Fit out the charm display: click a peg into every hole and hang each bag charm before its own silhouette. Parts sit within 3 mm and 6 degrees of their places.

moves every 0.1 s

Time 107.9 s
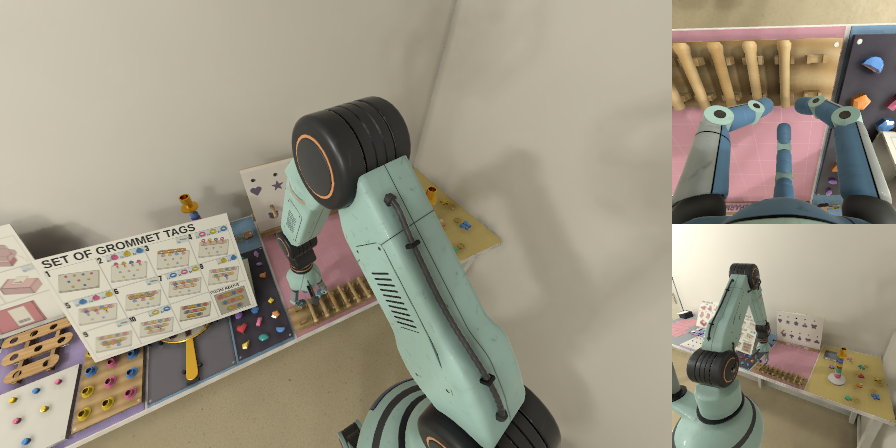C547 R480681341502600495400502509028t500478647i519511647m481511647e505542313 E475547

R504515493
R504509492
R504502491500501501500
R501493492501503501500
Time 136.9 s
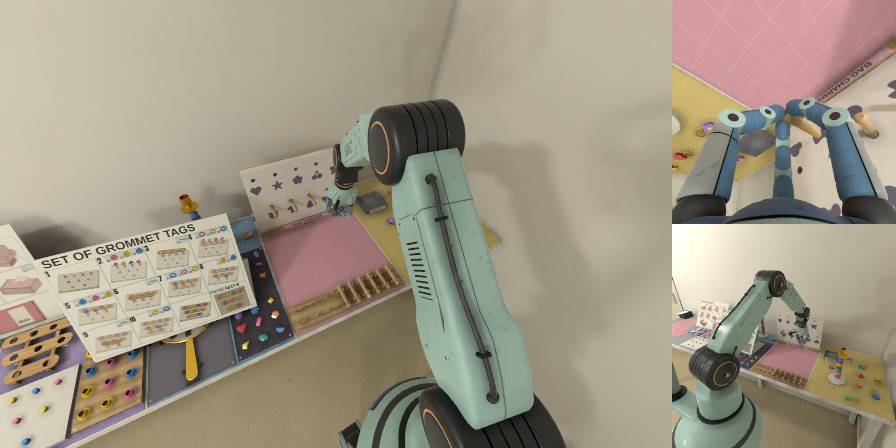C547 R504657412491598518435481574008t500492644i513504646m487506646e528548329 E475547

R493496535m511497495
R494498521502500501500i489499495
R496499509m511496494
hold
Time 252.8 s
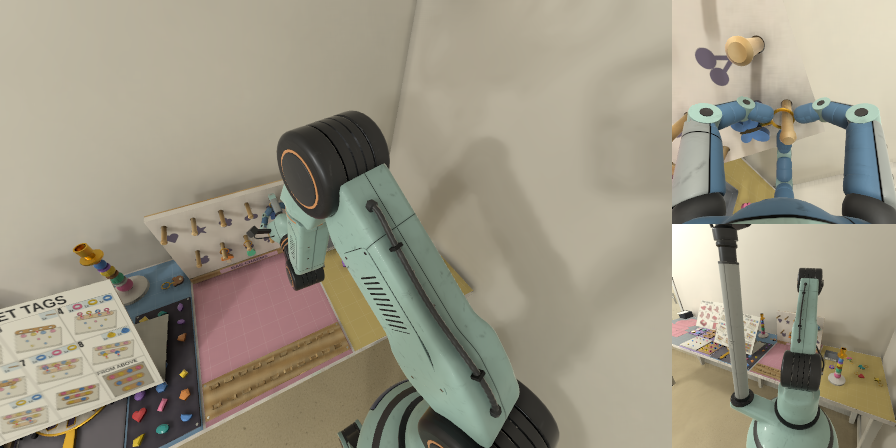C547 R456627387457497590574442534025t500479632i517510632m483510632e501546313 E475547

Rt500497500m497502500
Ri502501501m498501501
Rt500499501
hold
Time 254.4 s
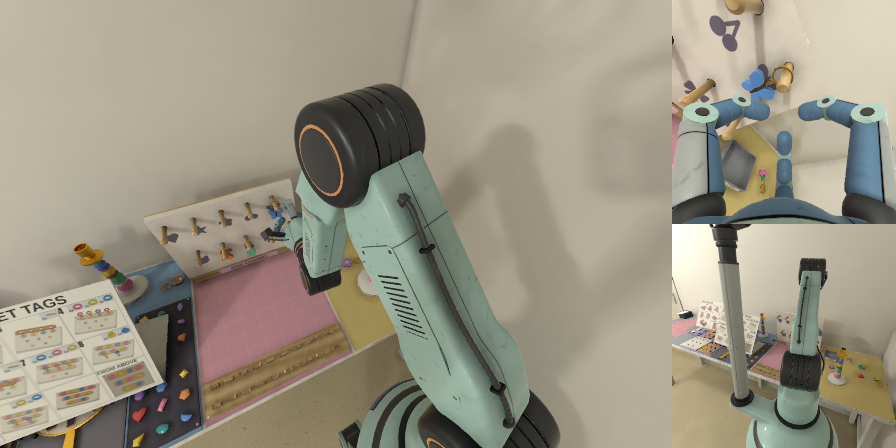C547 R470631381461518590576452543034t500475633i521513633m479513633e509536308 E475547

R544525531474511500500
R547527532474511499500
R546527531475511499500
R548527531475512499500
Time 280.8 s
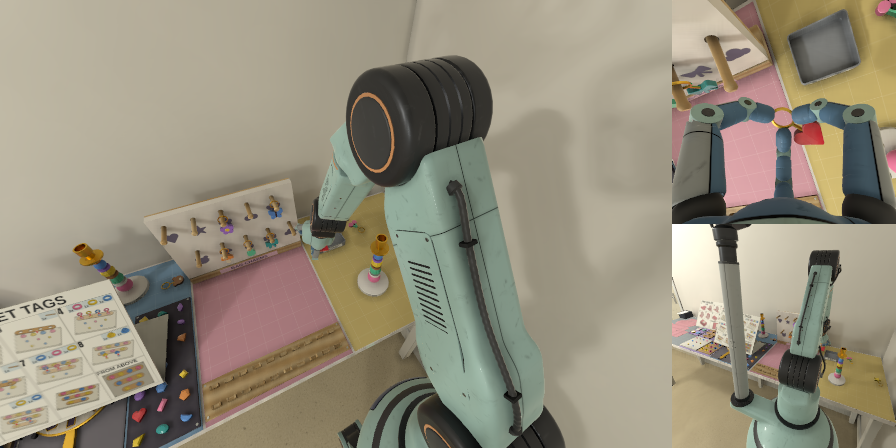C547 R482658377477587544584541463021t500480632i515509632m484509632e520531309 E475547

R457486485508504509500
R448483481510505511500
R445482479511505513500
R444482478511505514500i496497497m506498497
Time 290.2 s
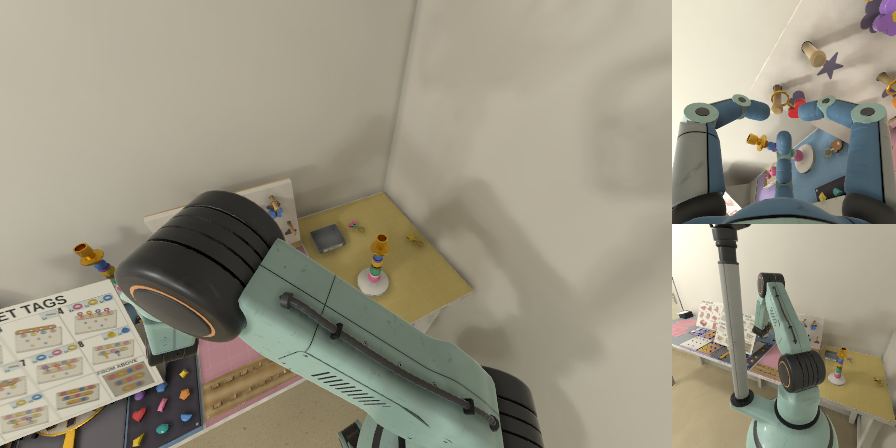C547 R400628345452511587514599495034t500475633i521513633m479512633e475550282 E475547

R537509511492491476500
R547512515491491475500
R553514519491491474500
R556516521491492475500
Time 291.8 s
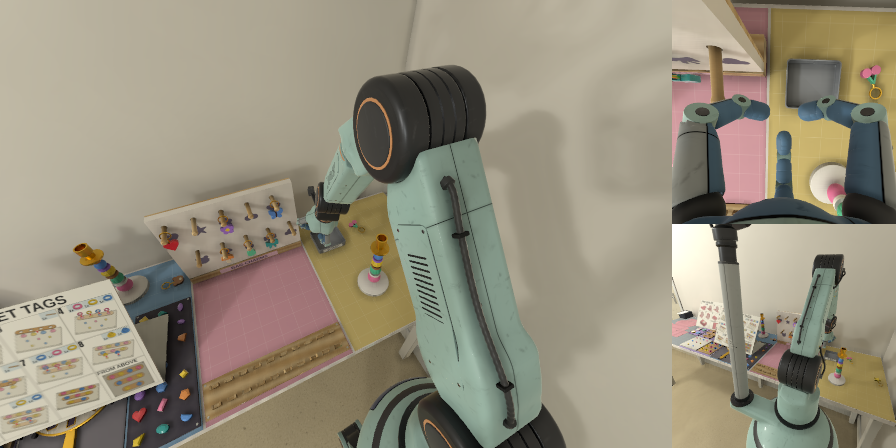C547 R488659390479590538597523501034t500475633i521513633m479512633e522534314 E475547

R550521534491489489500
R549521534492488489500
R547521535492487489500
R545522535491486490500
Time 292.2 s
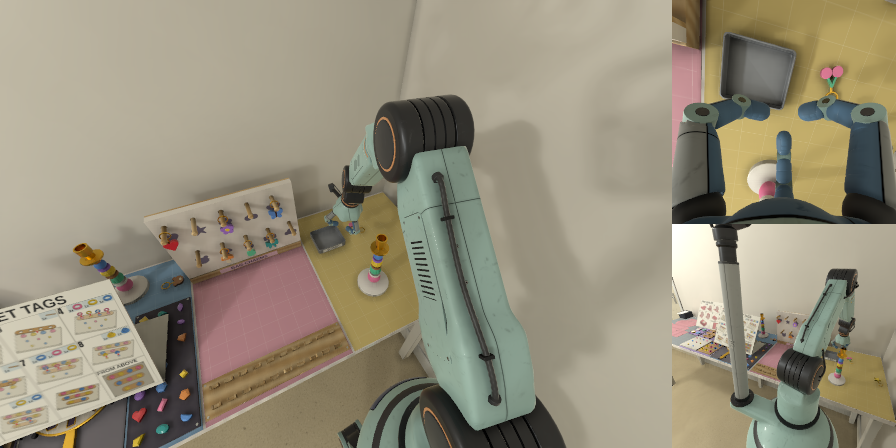C547 R510668405488597523598508518034t500475633i521513633m479512633e529546328 E475547

R544523534490485491500
R539524530489485491500
R530523524489485492500
R519519516491487493500
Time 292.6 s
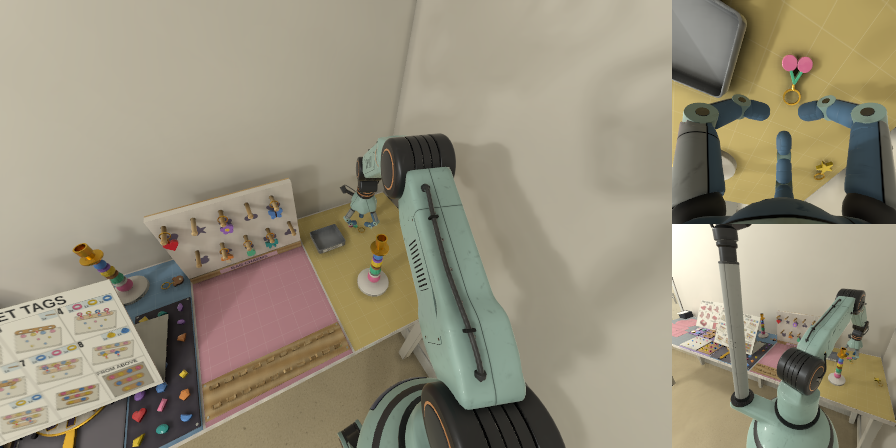C547 R525678417497600504592501540034t500475633i521513633m479512633e535565341 E475547

R509512508494491495500
R503506503497495498500
hold
hold
hold
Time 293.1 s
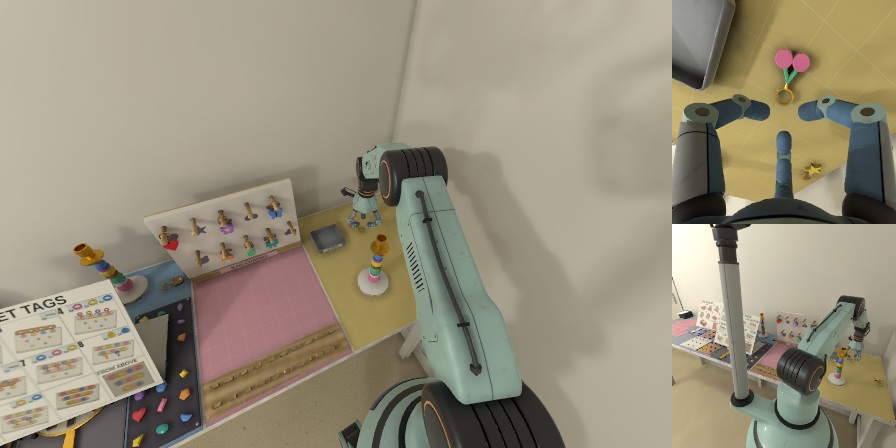C547 R527681418500600500589500546034t500475633i521513633m479512633e536573344 E475547

hold
R499506501500502500500
R499513501500504500500
R499519501500505500500
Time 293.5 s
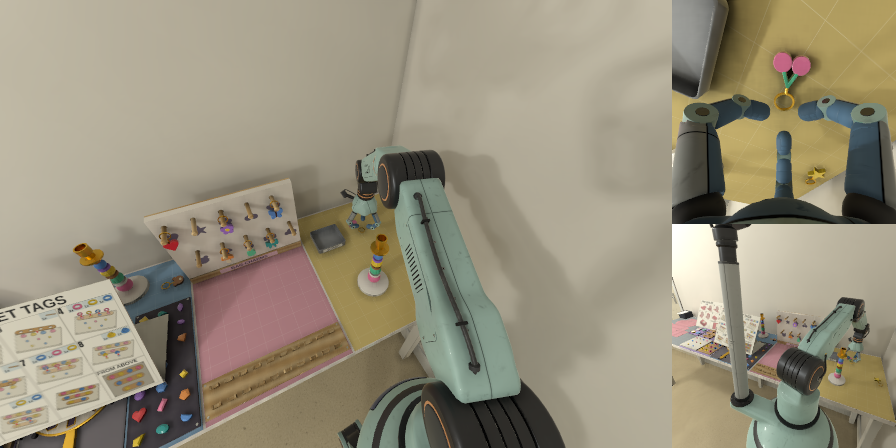C547 R527685418500600500591500542034t500475633i521513633m479512633e536575345 E475547

R499522502500505500500
R499520501
R500514500
R500507500
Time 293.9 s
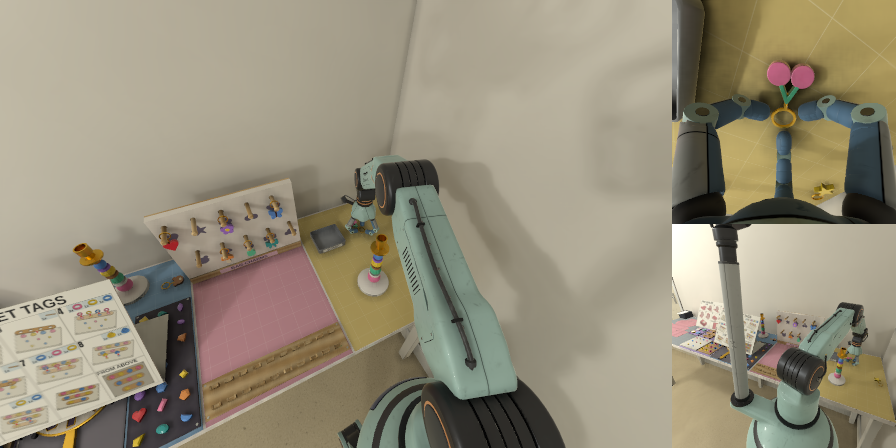C547 R527692418500600500592500539034t500475633i521513633m479512633e535581347 E475547

hold
hold
Rt500506500i496497500m505497500
hold
Ri496497500
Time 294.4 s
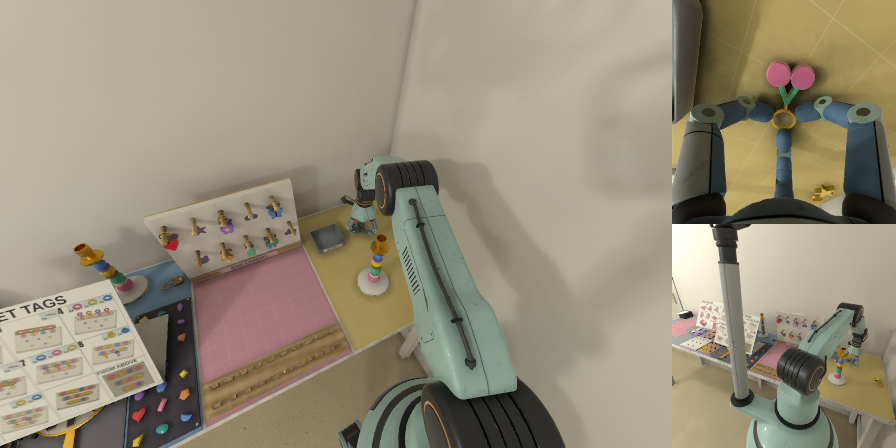C547 R526692419500600500592500539025t500480633i518511633m482510633e535582347 E475547

Rt500500499i499499499m502499499
Rt500502498i496498498m504498497
hold
Rt500501499i498499499
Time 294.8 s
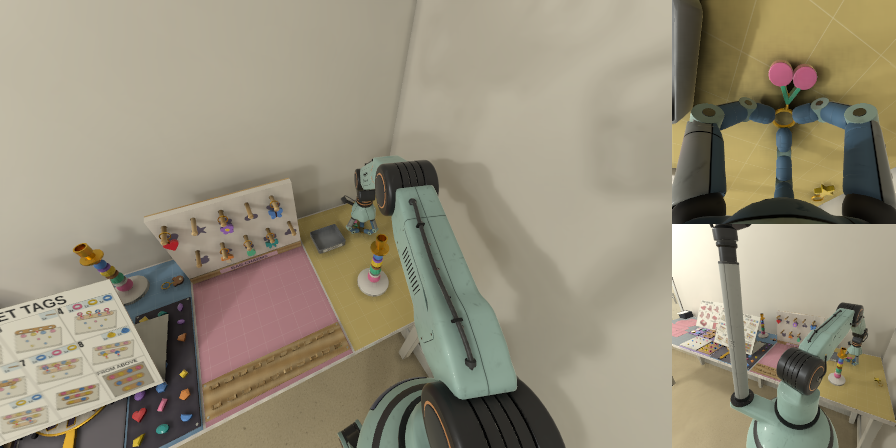C547 R526692419500600500592500539021t500481632i516509632m484509632e535582347 E475547

Rt500501500i498499499
Rm503498499
hold
hold
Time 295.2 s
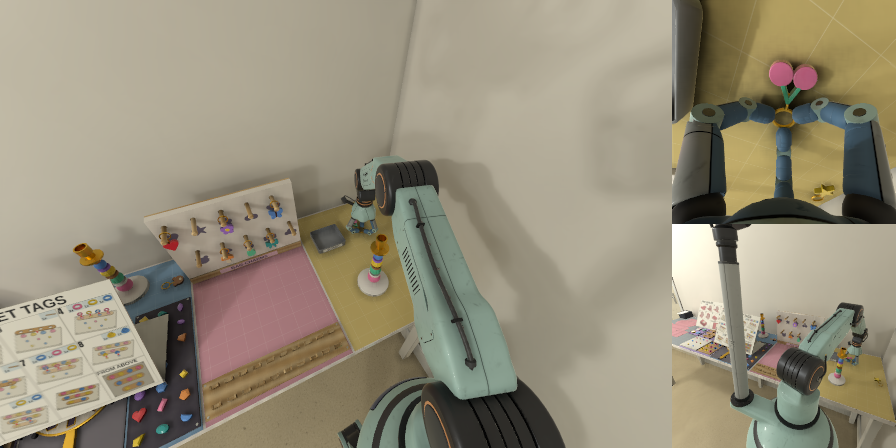C547 R526692419500600500592500539021t500481632i516509632m484509632e535582347 E475547

R500493500t500502499
R500485500
R500477500
R500474500501499500500i498498499m503499498
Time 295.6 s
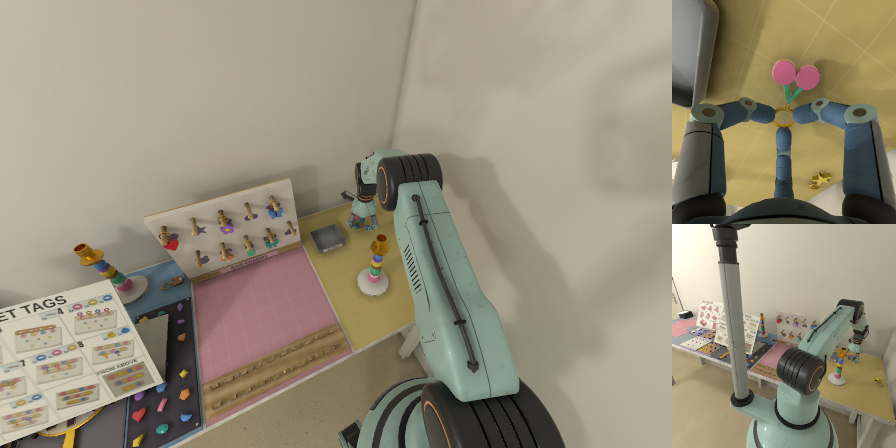C547 R526685419500600500592500539021t500481632i516510632m485508632e535577346 E475547

R498476498505493501500
R495479494509485501500
R489479489512479501500i497498498
R484478485513476501500
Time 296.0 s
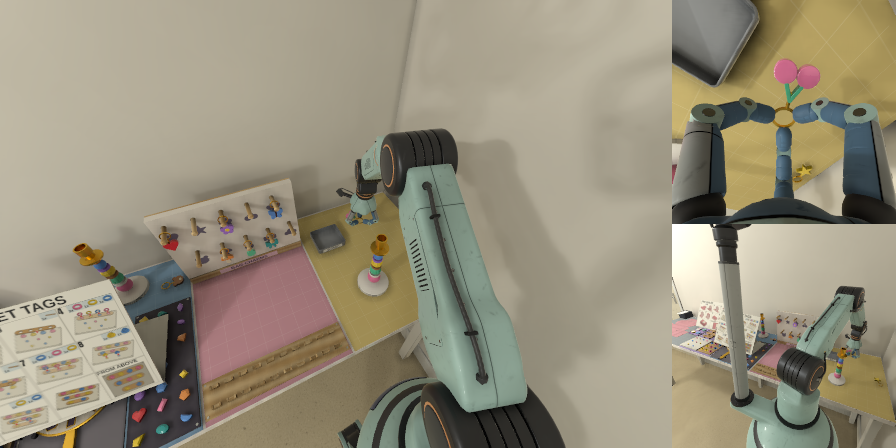C547 R524677416497599512583495556021t500481632i517509632m485508632e535563340 E475547

R480476481514475499500
R476477478515475498500t500503498i496497497m504499498
R474477477515475497500
R473478476515475496500
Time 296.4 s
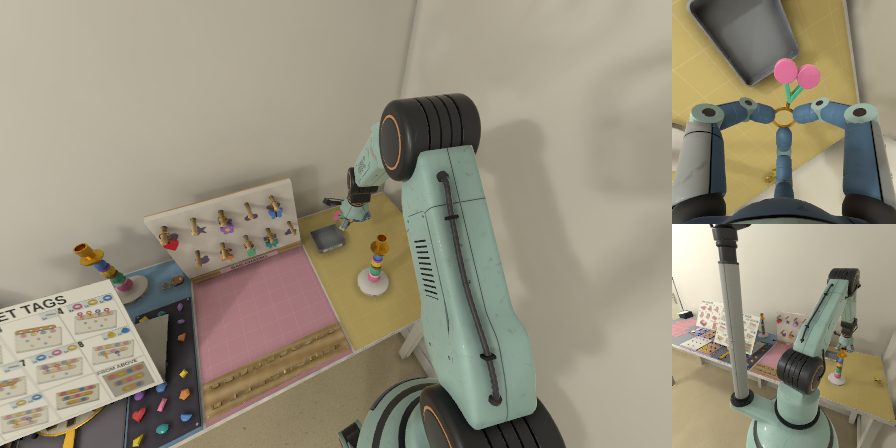C547 R513665407491593535552475582021t500481632i517509632m485509632e531545328 E475547

R472478476515476495500
R471479476516476495500
R470480477516477494500
R470480477517477492500
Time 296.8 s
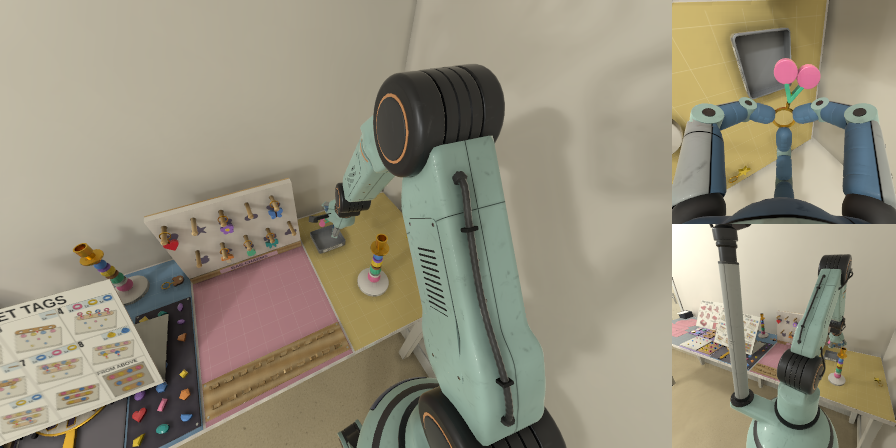C547 R500655397483584552518450585021t500481632i517509632m485509632e527534316 E475547

R469481477517478491500
R469482478518479490500
R469482479518479489500
R469483479518480489500
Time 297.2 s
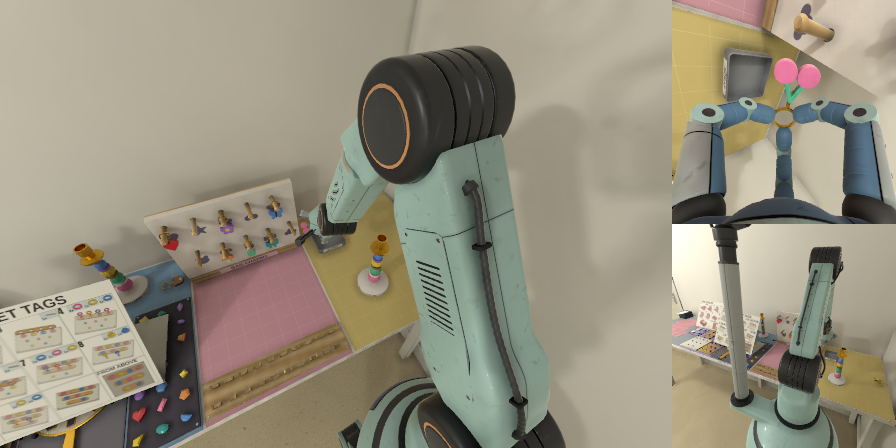C547 R486647387477570567483429568021t500481632i517509632m485509632e523529307 E475547

R469484479519481489500
R469484480520482488500
R469484481520483487500
R468485481520484487500
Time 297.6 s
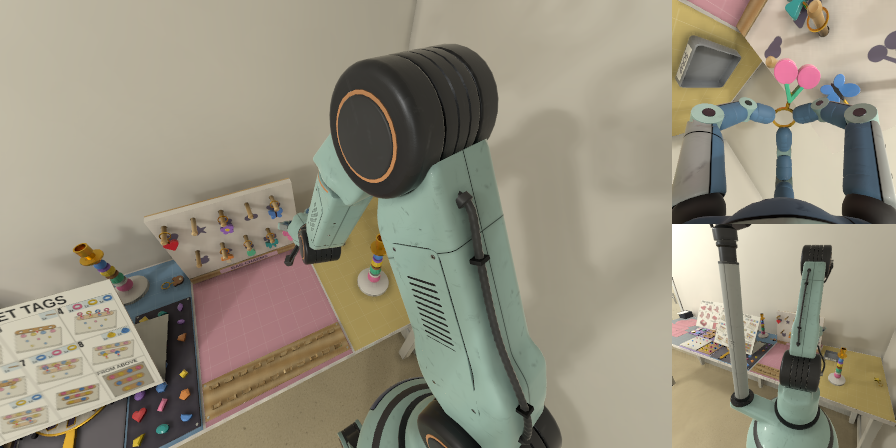C547 R473639379469553579454419536021t500481632i517509632m485509632e517528301 E475547

R468486482521484487500
R469487483522486487500
R468486485523487486500
R469487486523489486500
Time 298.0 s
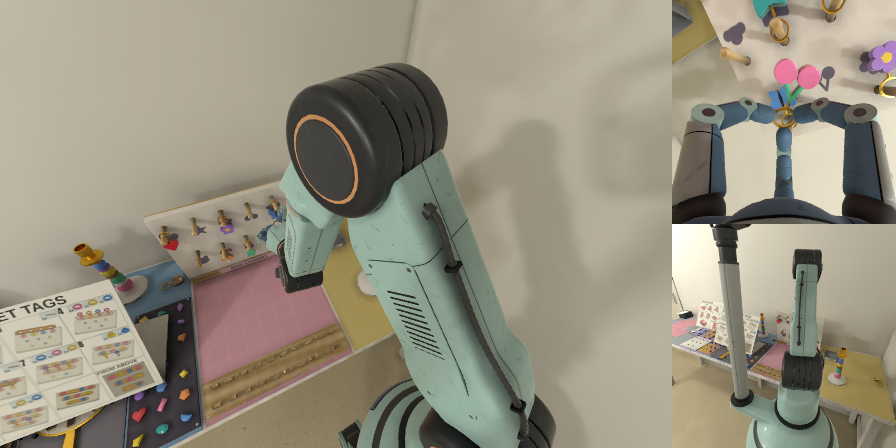C547 R459632371461533586433426498021t500481632i517509632m485509632e508530299 E475547

R470488488524491486500
R472490491524492486500
R477492494524495485500
R482494495523497486500
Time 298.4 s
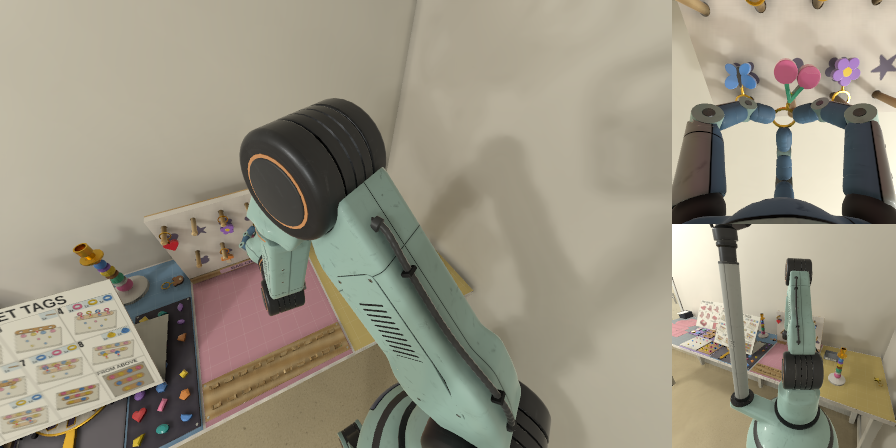C547 R447628368458510590420449468021t500481632i517509632m485509632e497537299 E475547

R488496497518498489500
R495499499512500493500
R499500500506501497500
hold
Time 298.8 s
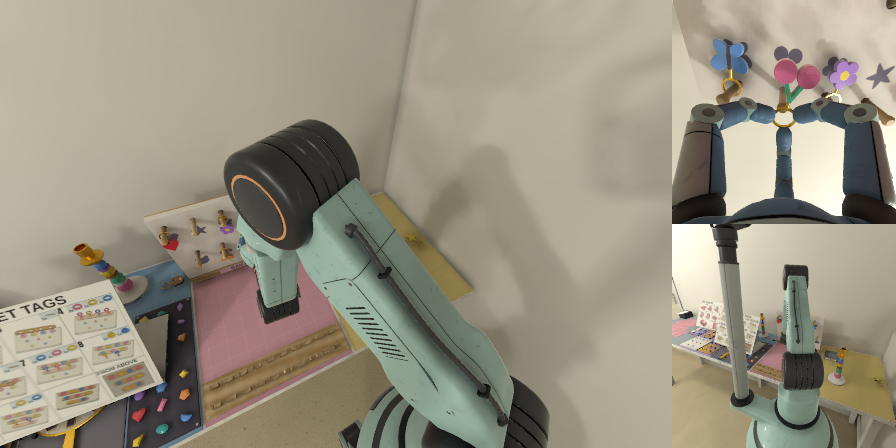C547 R445627367458500591416462461021t500481632i517509632m485509632e492543300 E475547

R500500500
hold
R500500501500499499500
R498500505501499496500
R497499510502499493500
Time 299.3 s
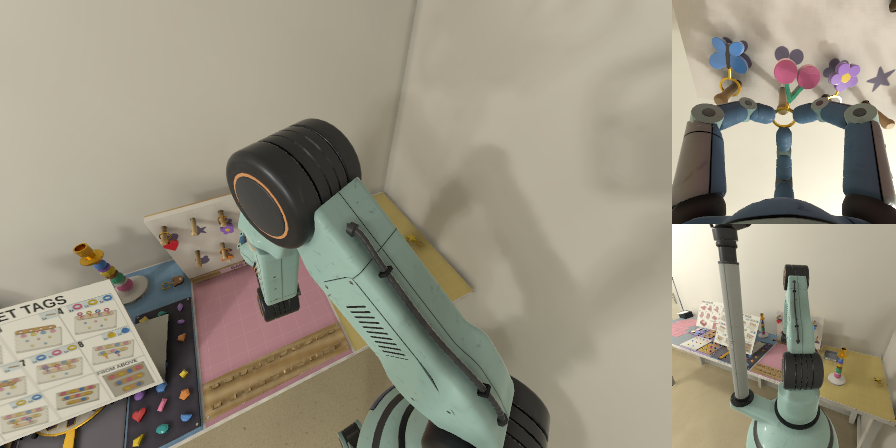C547 R445627369457501590415466460021t500481632i517509632m485509632e492543301 E475547

R494500515502499493500
R493500517501500496500
R493501516501500498500i496496497m503499499
R493501514
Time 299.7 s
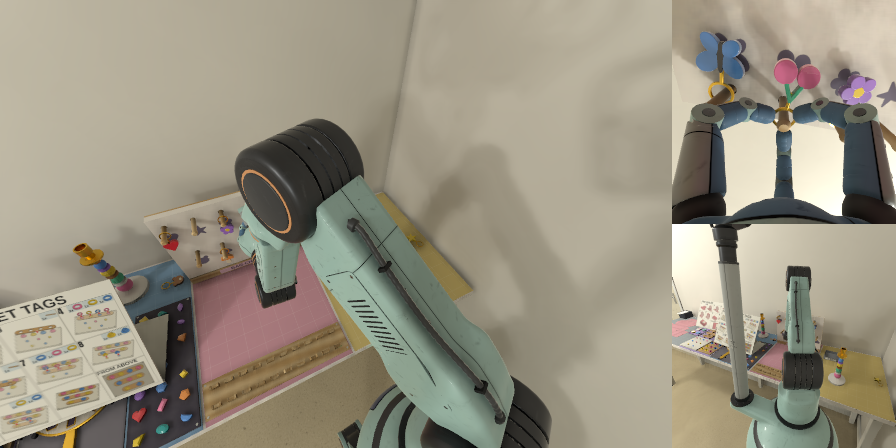C547 R442627376457501590413472459021t500481632i517509632m485509632e493544303 E475547

R495502512
R497502509i497497498m502499499
R498501505t500501499i499499499m501500499
Rt500499500i501501500m499501500
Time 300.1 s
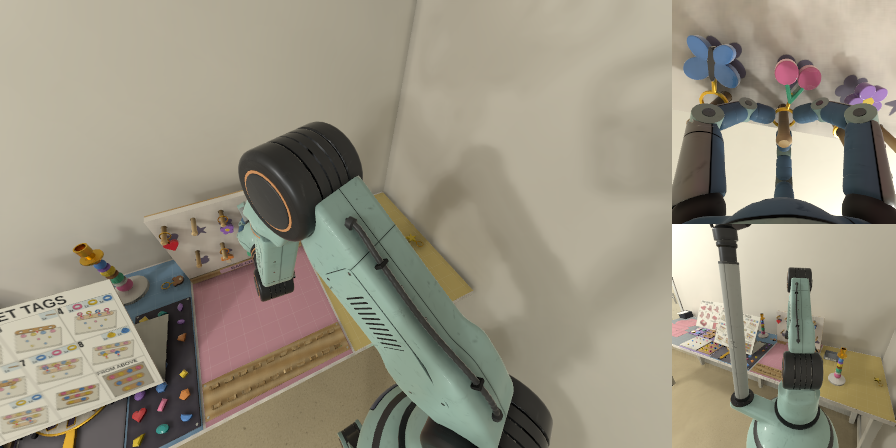C547 R440627379457501590413472459021t500481632i517509632m485509632e493546305 E475547

Rt500496500i503502500m497502500
Rt500494500i505503500m495503500
Ri504502500m495503500
Rt500497501
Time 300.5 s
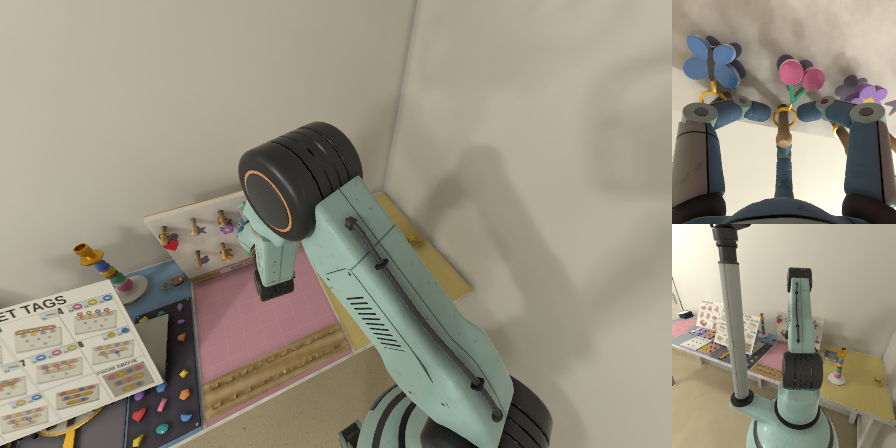C547 R440627379457501590413472459031t500476632i521512632m480512632e493545305 E475547

Rt500499501i501501501m498501501
hold
hold
Rm499500500
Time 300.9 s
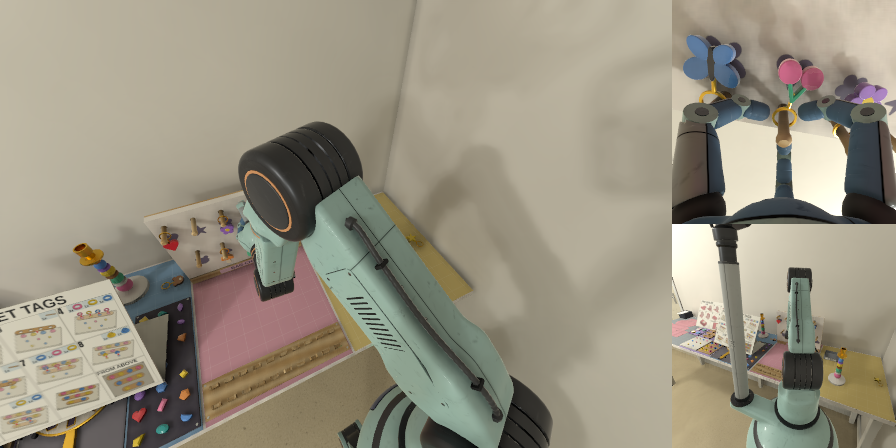C547 R440627379457501590413472459033t500475633i521513633m479512633e493545305 E475547

hold
hold
hold
R503499493
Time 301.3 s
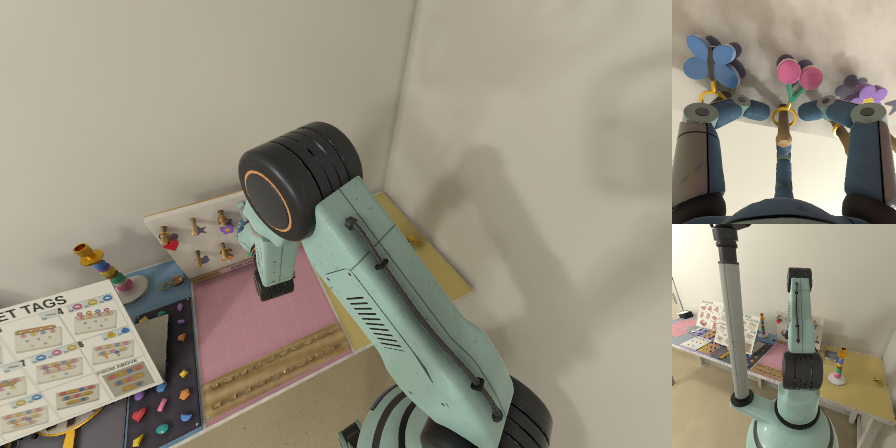C547 R440627379457501590413472459034t500475633i521513633m478512633e493545305 E475547

R506498485
R509498477
R512498474499500500500
R512499481494499499500
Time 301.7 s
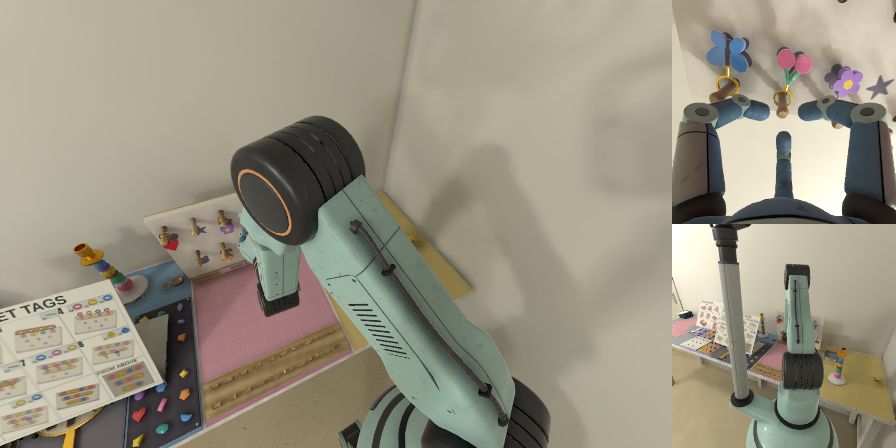C547 R445627369456503590413471459034t500475633i521513633m478512633e493542301 E475547

R515500492489499498500
R527500502482501497500
R542501508476503495500
R554502511473505495500
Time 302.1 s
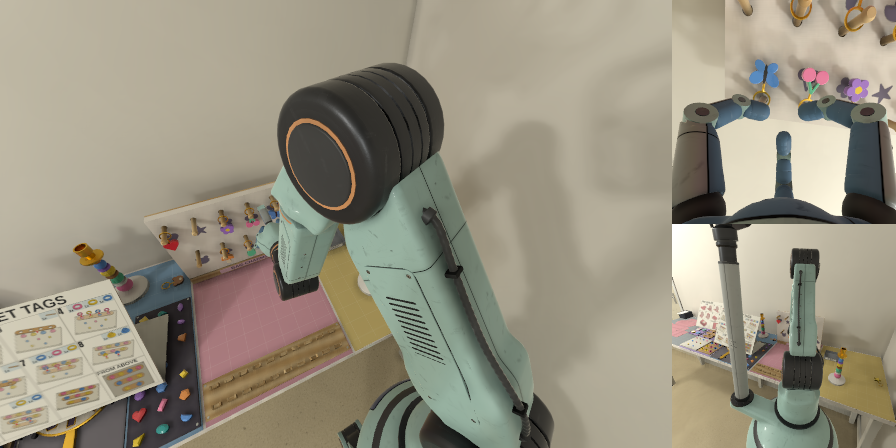C547 R459628370459531586411465470034t500475633i521513633m478512633e507530297 E475547

R561503513473507495500
R563503513475508494500
R562503513476508495500
R561503513477508495500
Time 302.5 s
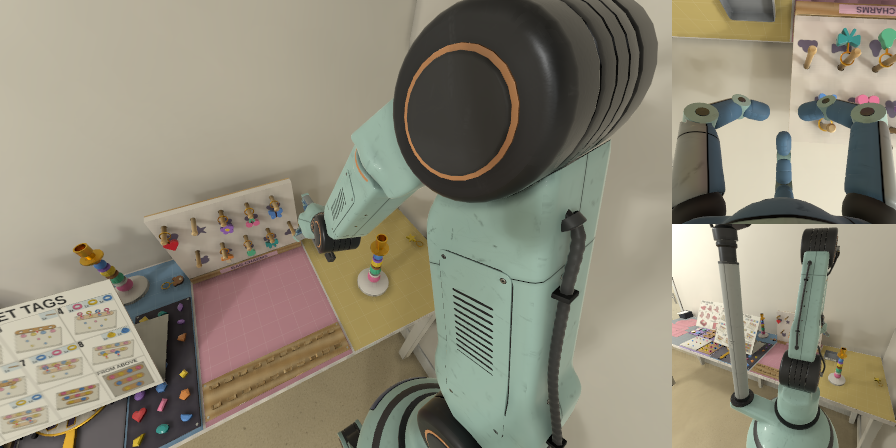C547 R487630376471563572407465494034t500475633i521513633m478512633e528519290 E475547

R562503513478509495500
R563504512478509495500
R565506512478509494500
R564509513479509495500
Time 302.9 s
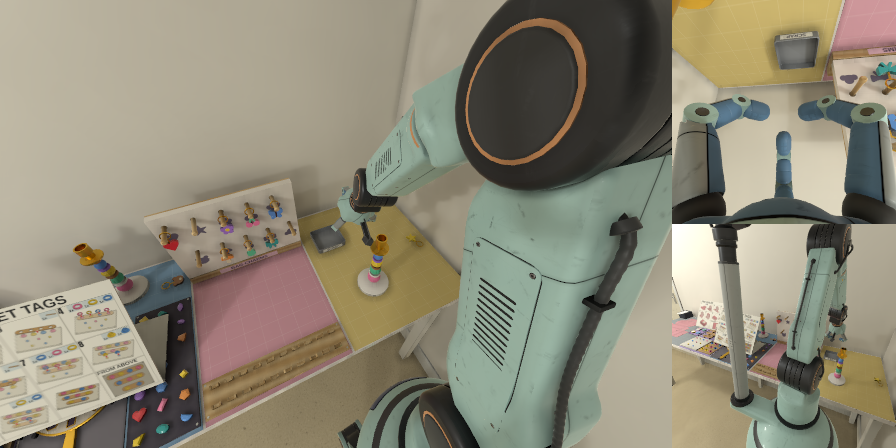C547 R514632380485585551405473516034t500475633i521513633m478512633e537516289 E475547

R566514514480509496500
R563520516482510495500
R559526517485510495500
R554532518487510496500
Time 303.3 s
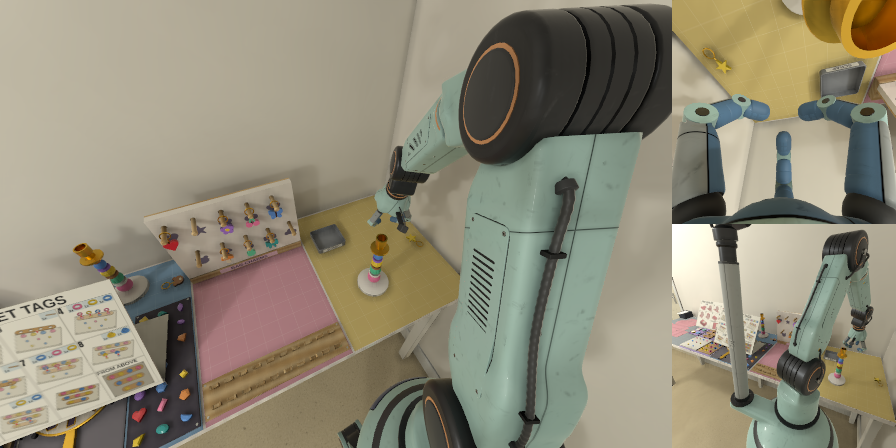C547 R541641386495596529407485535034t500475633i521513633m478512633e543522301 E475547

R552537519489510497500
R549540519491510497500
R547541518492510497500
R546543517493510498500
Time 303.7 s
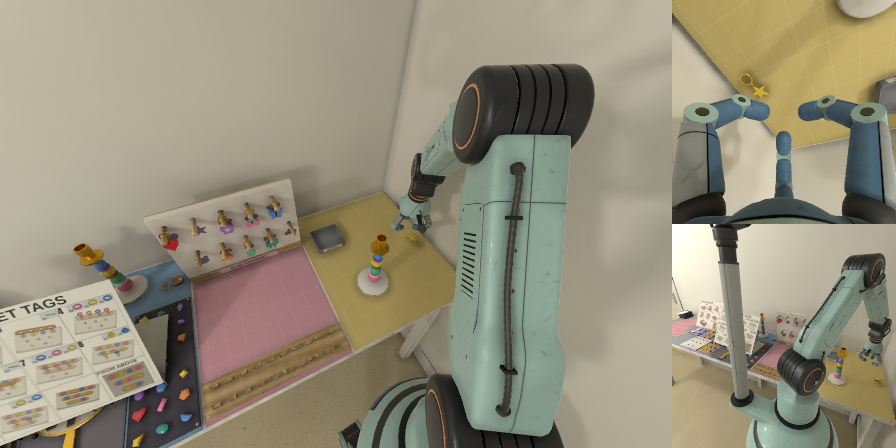C547 R562658394502599515414494550034t500475633i521513633m478512633e551535320 E475547

R544545516493509498500
R537544514493509498500
R529542511494509499500
R518532507495506499500
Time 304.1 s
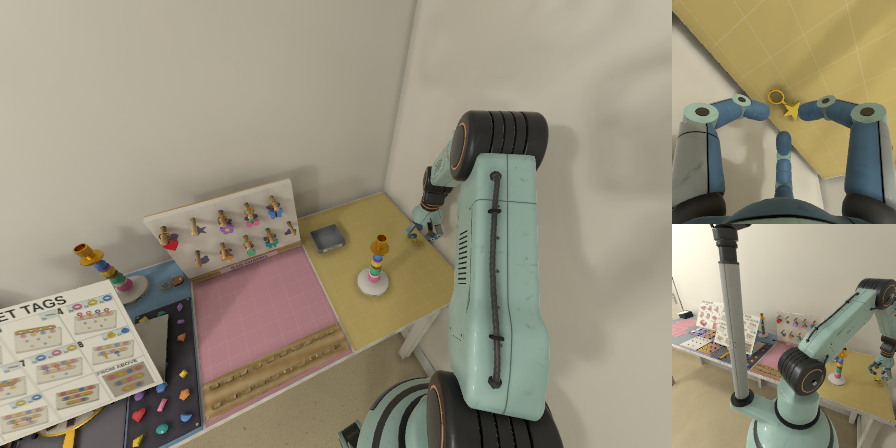C547 R578677399504600504421501561034t500475633i521513633m478512633e560552334 E475547

R509521504497504499500
R502510502499502500500
hold
hold
hold
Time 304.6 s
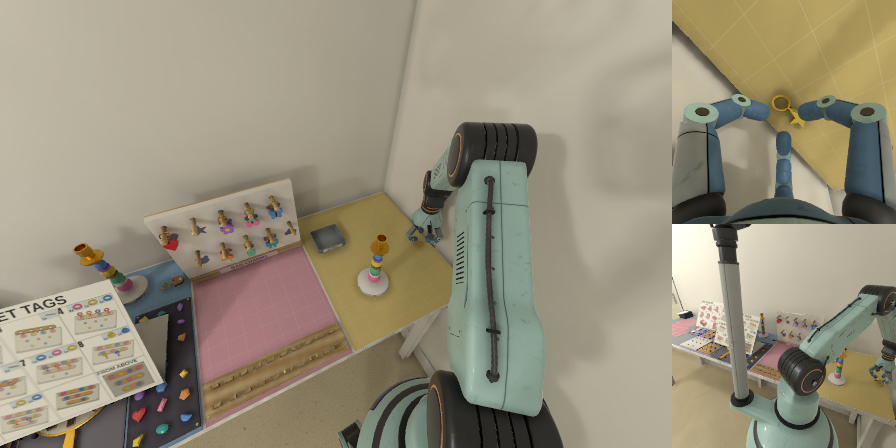C547 R579681399505600502422503563034t500475633i521513633m478512633e561558337 E475547

R501506502
R503513504500501500500
R504520504500502500500
R503523504500502500500
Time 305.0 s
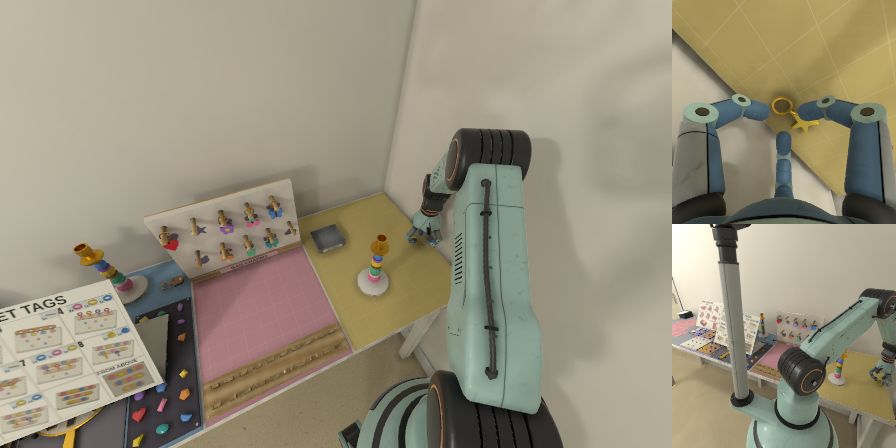C547 R580686401505600502423503564034t500475633i521513633m478512633e562562340 E475547

R502520502
R501514500
R500507500
hold
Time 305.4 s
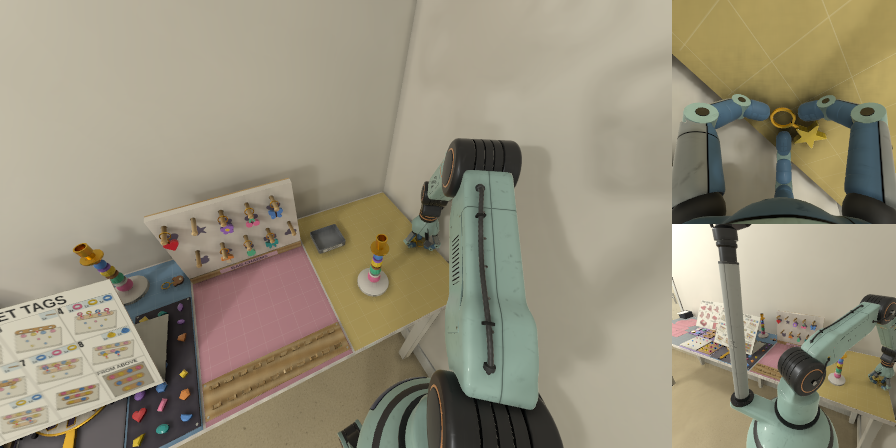C547 R580692401505600501424503565034t500475633i521513633m478512633e563567342 E475547

hold
Rt500505500i496497500m504498500
hold
Rt500505500i496497500m504498500
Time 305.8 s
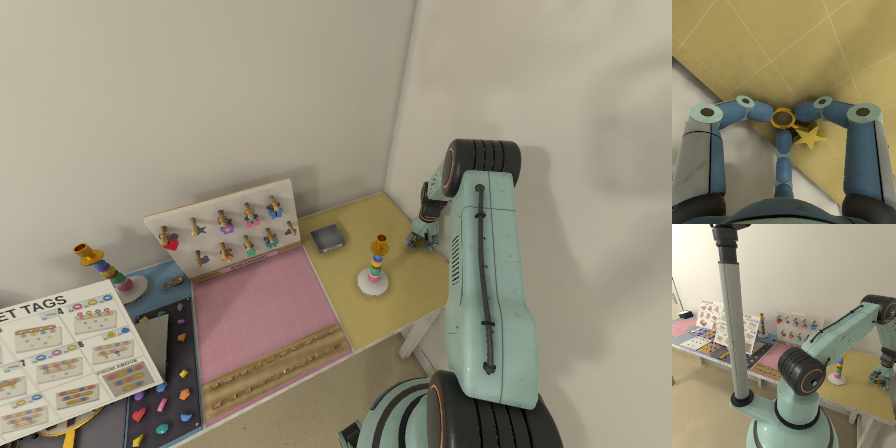C547 R580692401505600501424503565026t500479633i518510633m481511633e563567342 E475547

Rt500504500i497498500m504498500
Rt500500499i497499499m502499499
Rt500501500i498499500m502499500
Rt500500499i497498498m503499498
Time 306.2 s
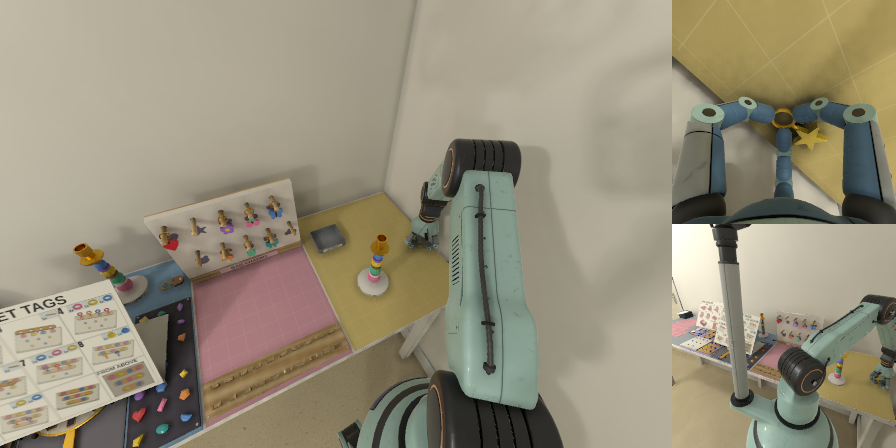C547 R580692401505600502424503565022t500481632i516509633m484509632e563567342 E475547

Rt500503498i495497497m505497497
Ri495497497m505497497
Rt500504498i495497497
Ri495498498
